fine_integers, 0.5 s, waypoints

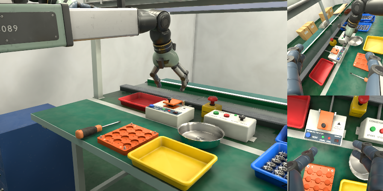R 739 -245 169, 43 6 -90, 24 -97 5, 75, tips 0 -47 146, 12 45 147, -12 45 147. L 614 8 391, 55 -72 -41, -83 -45 -33, 126, tips 0 75 145, 12 -74 147, -12 -74 147. Camera 45 -719 371, 72 63 -28, 66 -75 1
73941,-24479,16876,-30297,-3861,-6987,7453,0,-4685,14592,1152,4477,14666,-1151,4478,14666,61424,760,39111,19366,-14526,14982,12610,0,7516,14543,1152,-7410,14652,-1152,-7410,14652

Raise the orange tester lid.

78932,-21981,12676,-31022,-5283,-6279,7484,0,-4693,14587,1152,4517,14666,-1151,4517,14666,61387,733,39131,19358,-14530,14985,12610,0,7516,14543,1152,-7410,14652,-1151,-7410,14652
